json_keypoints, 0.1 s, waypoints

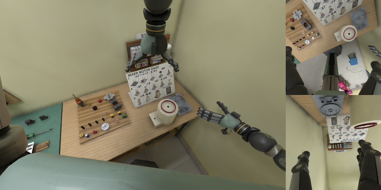R 484 -351 1065, 83 49 -28, -51 86 0, 126, tips 0 -75 145, 23 74 147, 0 74 147, -23 74 147. L 486 8 1301, 0 0 -100, 0 -100 0, 126, tips 0 101 126, 23 -102 129, 0 -102 129, -23 -102 129. Base. Head 7 51. Camera 129 6 1571, 62 7 -78, 11 -99 0
{"right": {"points": [384.5, -409.8, 1099.1, 520.7, -414.5, 1065.2, 446.8, -288.5, 1065.4], "thumb": [0.0, -75.3, 145.1], "index": [23.0, 73.6, 146.7], "middle": [0.0, 73.6, 146.7], "ring": [-23.0, 73.6, 146.7]}, "left": {"points": [486.1, 8.0, 1421.2, 485.8, -64.8, 1301.1, 485.7, 81.3, 1301.4], "thumb": [0.0, 101.4, 125.6], "index": [23.0, -101.6, 129.1], "middle": [0.0, -101.6, 129.1], "ring": [-23.0, -101.6, 129.1]}, "base": [0.0, 0.0, 0.000], "head": [0.115, 0.890]}

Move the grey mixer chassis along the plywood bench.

{"right": {"points": [390.2, -407.1, 1093.1, 526.5, -411.8, 1059.2, 452.5, -285.8, 1059.4], "thumb": [0.0, -73.3, 145.1], "index": [23.0, 71.6, 146.7], "middle": [0.0, 71.6, 146.7], "ring": [-23.0, 71.6, 146.7]}, "left": {"points": [486.3, 6.9, 1419.2, 487.9, -66.8, 1299.7, 484.0, 79.3, 1298.8], "thumb": [0.0, 100.4, 126.6], "index": [23.0, -99.6, 130.2], "middle": [0.0, -99.6, 130.2], "ring": [-23.0, -99.7, 130.2]}, "base": [0.1, 0.0, -0.001], "head": [0.111, 0.890]}
